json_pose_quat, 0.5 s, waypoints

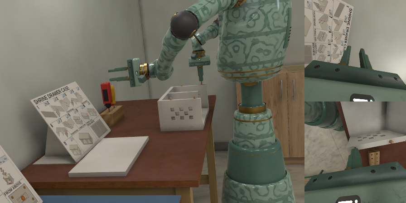R 279 -195 981, 0 -1 -100, 99 13 -1, 0. L 515 386 1112, 96 27 -1, 1 0 100, 26. Base. Camera -166 1721 1297, 35 -91 -21, -93 -34 -11
{"right": {"position": [0.279, -0.195, 0.981], "rotation": [0.002, 0.658, 0.753, -0.005], "gripper": 0.000}, "left": {"position": [0.515, 0.386, 1.112], "rotation": [0.424, 0.430, 0.567, 0.560], "gripper": 0.026}, "base": [0.000, 0.000, 0.000]}

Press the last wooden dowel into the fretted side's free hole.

{"right": {"position": [0.278, -0.195, 0.965], "rotation": [0.001, 0.658, 0.753, -0.005]}}
